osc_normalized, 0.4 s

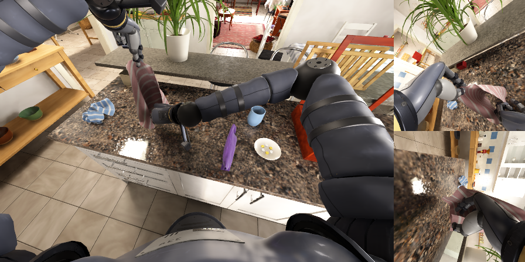R 536 88 138, 75 -1 -66, 1 100 0, 30, tips 15 24 125, 24 69 126, 6 69 126, -10 40 66, -22 39 60. L 585 137 355, 11 11 -99, -99 -1 -12, 0, tips 14 -35 125, 23 -47 125, 7 -48 126, -10 -43 56, -22 -42 51. Base. Head -6 52. Camera 126 -7 546, 62 -6 -78, -10 -100 0

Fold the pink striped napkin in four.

[0.017, 0.002, 0.000, 0.000, 0.000, 0.000, 0.37, 0.000, 0.000, 0.000, 0.000, 0.000, 0.000, 0.000, 0.000, 0.000, 0.000, 0.000, 0.000, 0.000, 0.000, 0.000, 0.000, 0.000, 0.000, 0.000, 0.000, 0.000, 1.00, 0.000, 0.000, 0.000, 0.000, 0.000, 0.000, 0.000, 0.000, 0.000, 0.000, 0.000, 0.000, 0.000, 0.000, 0.000, 0.000, 0.000, 0.000, 0.000, 0.000]
